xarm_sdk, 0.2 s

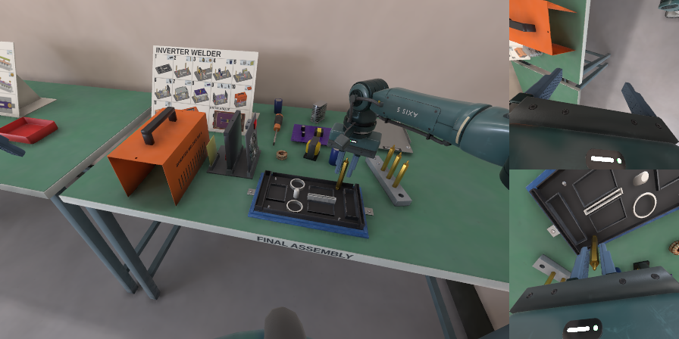R 616 -181 884, -1 0 -100, 37 93 0, 20. L 308 407 1067, 42 -2 -91, -89 17 -42, 110. Base. Head 6 41. Camera 113 8 1299, 75 8 -65, 10 -99 0
right.set_servo_cartesian([616.3, -181.1, 884.2, 179.9, -0.4, 158.1])
right.set_gripper_position(153)
left.set_servo_cartesian([308.3, 407.0, 1067.3, -155.3, 3.3, -99.3])
left.set_gripper_position(850)
base.move(0.0, 0.0, 0.0)
head.move(5.8, 40.6)

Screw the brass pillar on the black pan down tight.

right.set_servo_cartesian([616.2, -180.9, 884.2, 179.9, -0.4, 169.2])
left.set_servo_cartesian([308.5, 407.2, 1067.2, -155.3, 3.3, -99.3])
